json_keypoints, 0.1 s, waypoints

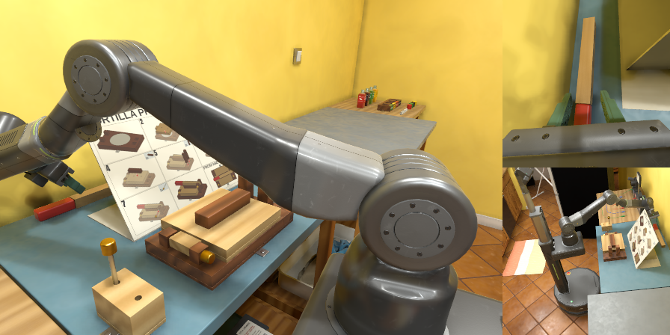R 835 -52 71, 13 -61 -78, -99 -1 -16, 45. Base. Camera 75 403 429, 43 -83 -37, -88 -47 2
{"arm": {"points": [819.8, 21.6, 164.0, 867.6, -51.9, 75.9, 803.2, -52.3, 65.4]}, "base": [0.0, 0.0, 0.000]}

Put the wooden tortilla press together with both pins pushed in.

{"arm": {"points": [823.7, 11.0, 154.8, 873.1, -63.7, 68.5, 808.9, -64.1, 56.7]}, "base": [0.4, 0.5, 0.000]}
